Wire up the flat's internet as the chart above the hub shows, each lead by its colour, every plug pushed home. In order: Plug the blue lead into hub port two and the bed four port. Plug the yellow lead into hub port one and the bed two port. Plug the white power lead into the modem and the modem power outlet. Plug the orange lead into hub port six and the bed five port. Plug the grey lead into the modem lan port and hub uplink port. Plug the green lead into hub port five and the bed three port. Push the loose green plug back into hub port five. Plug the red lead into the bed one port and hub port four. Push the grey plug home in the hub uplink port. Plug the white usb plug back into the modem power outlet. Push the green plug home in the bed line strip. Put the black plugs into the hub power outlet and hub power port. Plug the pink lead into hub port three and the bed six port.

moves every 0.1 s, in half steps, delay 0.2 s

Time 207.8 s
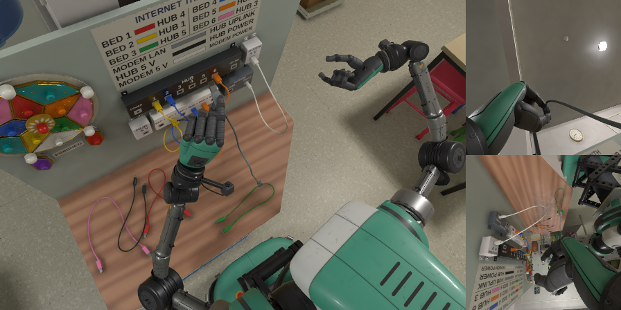C566 R579663391402487514482584448017t515524624i515570625m507543575r490540566l478539559e671691339 L502628334515464592474588539001t516465624i516442626m506455563r490457556l478458551e471730248

L576504511
L568502508
L554502506
L539502504
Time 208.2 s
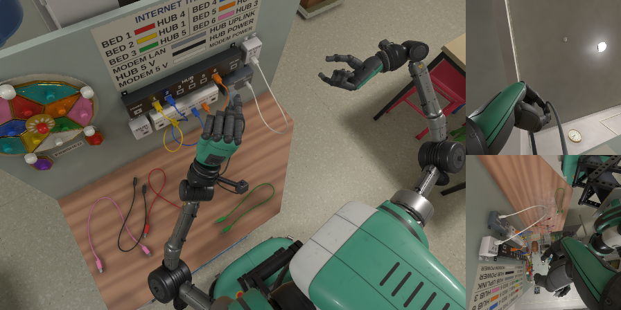C566 R579664391402487514482584448017t515524624i515570625m507543575r490540566l478539559e671691339 L514629336515464592474588539001t516465624i516442626m506455563r490457556l478458551e480735258

L520502501
L508500501
hold
hold
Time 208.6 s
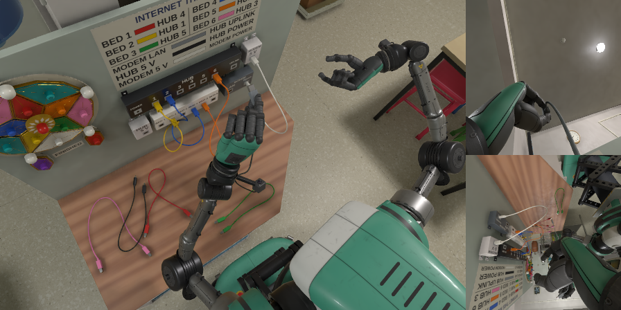C566 R579663391402487514482584448017t515524624i515570625m507543575r490540566l478539559e671691339 L521629336514464592474588539001t516465624i516442626m506455563r490457556l478458551e484737262

Lt500487495
L500498498
hold
hold
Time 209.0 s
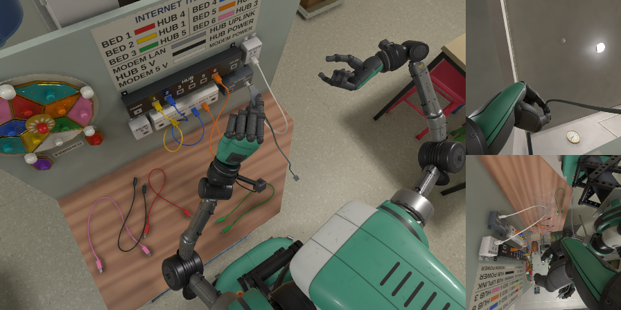C566 R579663391402487514482584448017t515524624i515570625m507543575r490540566l478539559e671691339 L521629337514464592474588539001t515465624i516442626m506455563r490457556l478458551e484737262

hold
hold
hold
hold
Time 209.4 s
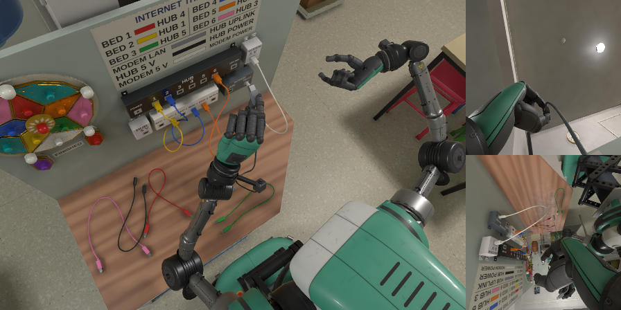C566 R579663391402487514482584448017t515524624i515570625m507543575r490540566l478539559e671691339 L521629336515464592474588539001t515465623i516442626m506455563r490457556l478458551e484737262

hold
hold
hold
Lt502487496
